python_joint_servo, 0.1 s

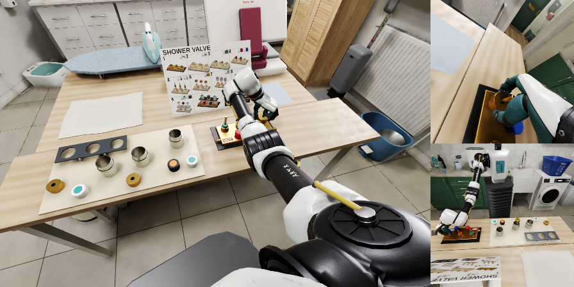R joints 51 21 42 -23 -100 100, 512 -538 61, 0 0 -100, -50 -87 0, 38, tips 15 20 124, 24 73 125, 6 73 125, -10 43 56, -22 42 51. Torso joints 335. Base. Camera 82 -43 630, 54 -32 -78, -48 -88 2
arm.servo_j([0.882, 0.368, 0.736, -0.393, -1.746, 1.752])
arm.gripper.move(0.038)
arm.move_thumb(0.015, 0.020, 0.124)
arm.move_index(0.024, 0.073, 0.125)
arm.move_middle(0.006, 0.073, 0.125)
arm.move_ring(-0.010, 0.043, 0.056)
arm.move_little(-0.022, 0.042, 0.051)
torso.move(0.335)
base.move(0.000, 0.000, 0.000)

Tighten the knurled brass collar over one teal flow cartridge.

arm.servo_j([0.948, 0.361, 0.621, -0.401, -1.750, 1.841])
arm.gripper.move(0.025)
arm.move_thumb(0.015, 0.022, 0.124)
arm.move_ring(-0.009, 0.042, 0.056)
